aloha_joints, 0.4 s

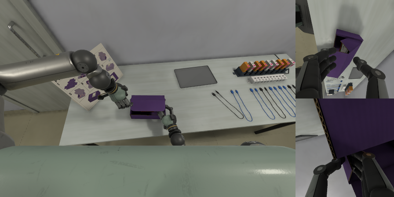R joints 16 35 -98 92 73 -10 -45, 460 -101 113, 96 26 -11, -24 96 16, 0, tips 0 -6 141, 23 8 146, 0 8 145, -23 8 145. L joints 74 48 -85 126 -73 -18 -6, 437 119 239, 16 -26 -95, 97 20 11, 44, tips 0 31 145, 23 -30 147, 0 -30 147, -23 -30 147. Torso joints 872. Base. Head 0 60. Camera 119 1 802, 50 0 -87, 0 -100 0
[1.287, 0.836, -1.482, 2.197, -1.274, -0.322, -0.111, 0.35, 0.000, 0.031, 0.145, 0.023, -0.030, 0.147, 0.000, -0.030, 0.147, -0.023, -0.030, 0.147, 0.285, 0.607, -1.714, 1.611, 1.275, -0.168, -0.777, 0.00, 0.000, -0.006, 0.141, 0.023, 0.008, 0.146, 0.000, 0.008, 0.145, -0.023, 0.008, 0.145, 0.872, 0.000, 0.000, 0.000, 0.000, 1.048]

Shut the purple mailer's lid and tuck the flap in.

[1.548, 0.297, -1.782, 1.749, -1.295, 0.056, -0.138, 0.43, 0.000, 0.038, 0.145, 0.023, -0.037, 0.147, 0.000, -0.037, 0.147, -0.023, -0.037, 0.147, 0.286, 0.603, -1.717, 1.604, 1.267, -0.169, -0.774, 0.00, 0.000, 0.013, 0.131, 0.023, -0.009, 0.136, 0.000, -0.008, 0.137, -0.023, -0.005, 0.139, 0.874, 0.000, 0.000, 0.000, 0.003, 1.046]
